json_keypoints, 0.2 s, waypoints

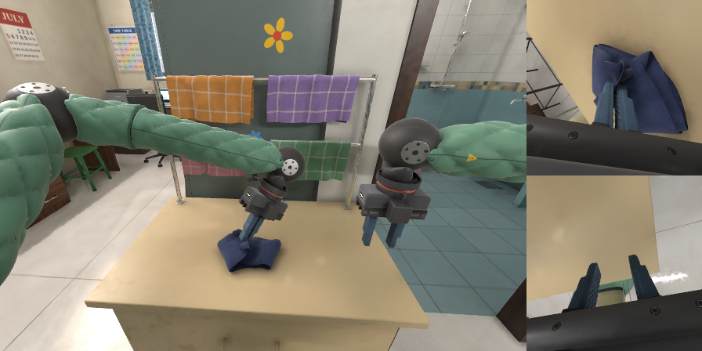R 519 -200 912, 0 0 -100, 0 -100 0, 39. L 565 93 855, -30 45 -84, 46 -70 -54, 5. Base. Head 6 26. Camera 152 7 1233, 89 9 -44, 10 -99 0
{"right": {"points": [519.7, -200.3, 1031.6, 519.3, -170.7, 911.7, 519.3, -229.2, 911.5]}, "left": {"points": [601.2, 39.0, 955.4, 570.9, 84.7, 848.0, 559.5, 102.0, 861.4]}, "base": [0.0, 0.0, 0.000], "head": [0.101, 0.450]}

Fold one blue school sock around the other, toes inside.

{"right": {"points": [519.7, -200.2, 1031.8, 519.4, -170.7, 911.9, 519.3, -229.2, 911.7]}, "left": {"points": [607.1, 30.6, 947.1, 573.4, 81.4, 843.3, 564.4, 95.1, 854.9]}}
